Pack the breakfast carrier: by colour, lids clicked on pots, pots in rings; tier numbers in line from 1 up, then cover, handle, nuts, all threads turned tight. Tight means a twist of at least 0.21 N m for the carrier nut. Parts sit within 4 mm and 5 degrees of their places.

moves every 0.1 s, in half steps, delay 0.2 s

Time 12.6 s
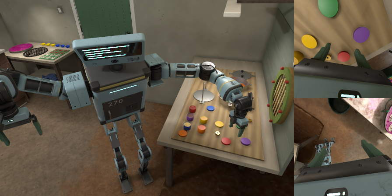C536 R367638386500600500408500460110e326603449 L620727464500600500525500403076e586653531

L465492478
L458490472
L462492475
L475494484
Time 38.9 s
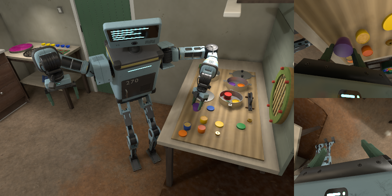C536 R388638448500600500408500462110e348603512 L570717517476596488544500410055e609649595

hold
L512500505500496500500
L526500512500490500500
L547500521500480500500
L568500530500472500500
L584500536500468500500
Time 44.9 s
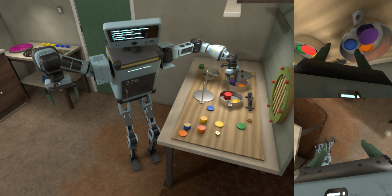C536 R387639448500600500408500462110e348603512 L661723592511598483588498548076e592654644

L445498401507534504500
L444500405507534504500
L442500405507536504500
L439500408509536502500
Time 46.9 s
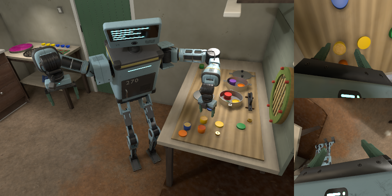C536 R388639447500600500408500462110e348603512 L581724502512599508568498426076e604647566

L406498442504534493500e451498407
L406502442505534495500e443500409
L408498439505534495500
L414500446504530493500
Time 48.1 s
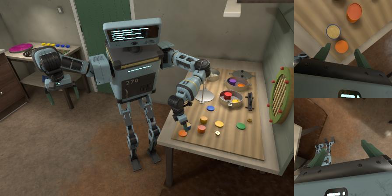C536 R387638448500600500408500462110e348603512 L543723478526596506525500403076e578648529

hold
L500510500
L498522501
L496540499501502502500
L496552499
L498556501
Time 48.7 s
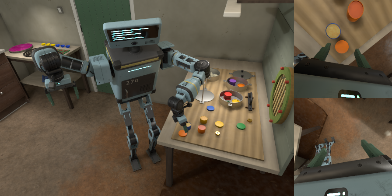C536 R387638448500600500408500462110e348603512 L542728478525597506524500403076e578651529

L500550500
L500536500
L499522498
L500510500
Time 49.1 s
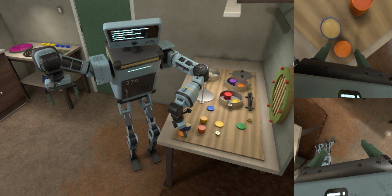C536 R388638448500600500408500462110e348603512 L542738478525597506524500403076e576657528

hold
L500502500500500500460
L500502500500500500460
L500502500500500500460
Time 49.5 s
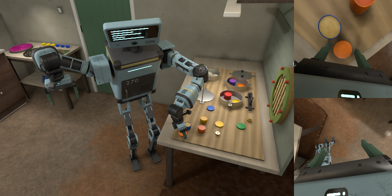C536 R387638448500600500408500462110e348603512 L542739478525597506524500403072e576657528

L502502499500500500460
L502500499500500500490
L502490501500500500490
L504474501500498500490
L515452502500494500500
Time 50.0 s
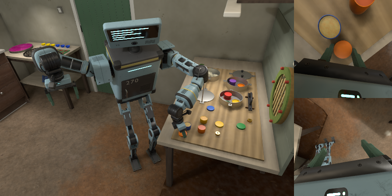C536 R387639448500600500408500462110e348603512 L542739478525597506524500403055e576657528

L531438506500488500500e525458518
L554432511500478500500
L574436516500470500500
L587446517500468500500
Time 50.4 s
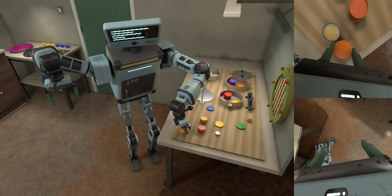C536 R387639448500600500408500462110e348603512 L547728478524597508531500405055e581649532

L591460518500468500500
L581478516500472500500
L566494514500478500500
L546500509502484499500
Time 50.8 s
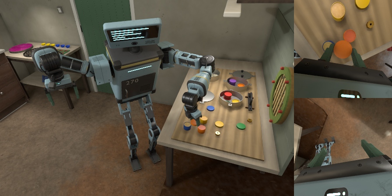C536 R388638448500600500408500462110e348603512 L566718482521597513552500415055e590645542

L528500505502490499500
L513500501500494500500
hold
L500502500
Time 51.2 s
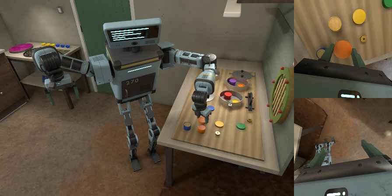C536 R388638448500600500408500462110e348603512 L575717484520597516561500421055e593646544

hold
hold
hold
L498510499
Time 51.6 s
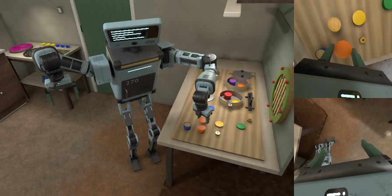C536 R388638448500600500408500462110e348603512 L575718484520597516562500421055e593646544

L497522495
L494540493
L494554491
L496554493
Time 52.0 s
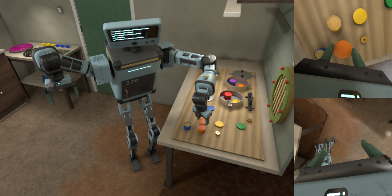C536 R387638448500600500408500462110e348603512 L574722483520597516562501421055e592648543

L499544496e491516490
L500534500
L500530500
L500528500
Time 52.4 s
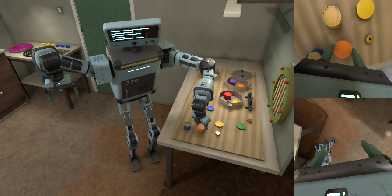C536 R388638448500600500408500462110e348603512 L574732482520597516562500421055e590653541

L500536500
L500536500
hold
L501520502
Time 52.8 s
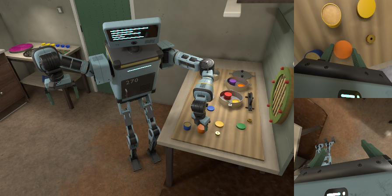C536 R387639448500600500408500462110e348603512 L573733482521597516562500421055e589653540

L501506502
L501478502
L501450502
L503430503
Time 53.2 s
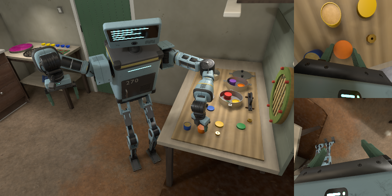C536 R388639447500600500408500462110e348603512 L573733482520597516562500421055e590653541

L506434507
L508452506
L505472503
L502488501
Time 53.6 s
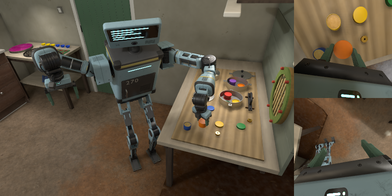C536 R387638448500600500408500462110e348603512 L575719483520597516562500421055e592647544

hold
hold
L500500500
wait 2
L506500509500502500500
L518500522
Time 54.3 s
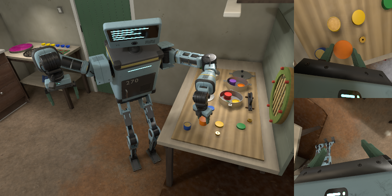C536 R388638448500600500408500462110e348603512 L575718483520597516562500421055e592646544

L538500542500504500500
L554500558500506500500
L566498572500506500500e541488576
L572498578500508500500
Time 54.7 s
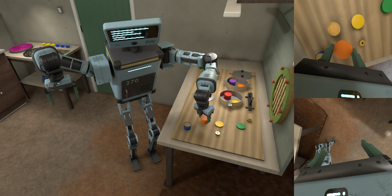C536 R387639447500600500408500462110e348603512 L581718489520597515560500420055e598645553

L573498580500508500500
L573502582502508499500
L573498582502508499500
L573500582502506499500
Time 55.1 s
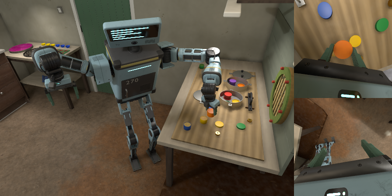C536 R388639448500600500408500462110e348603512 L596717506521597514555500416055e606645574

L573500580500506500500
L575498582500508500500
L573498582500508500500
L573500580502508499500
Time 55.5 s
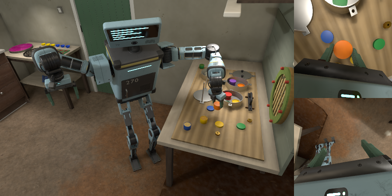C536 R388638448500600500408500462110e348603512 L613717524522597513550500413055e609647595

L573500580502508499500
L573498580500506500500
L573498582500506500500
L573500582500508500500
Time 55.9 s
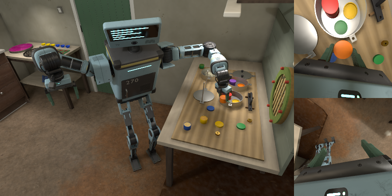C536 R388638448500600500408500462110e348603512 L629717542522597512545500411055e607649613

L573500582500508500500e480514557
L571498581500508500500e478516551
L571498581500508500500e480516542
L573498580500508500500e484510533
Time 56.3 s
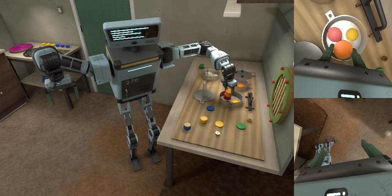C536 R388639448500600500408500462110e348603512 L645717560523597510539500408055e602652626

L573500580502508499500e486508526
L573500580502508499500
L573500580500508500500
L571498581500508500500
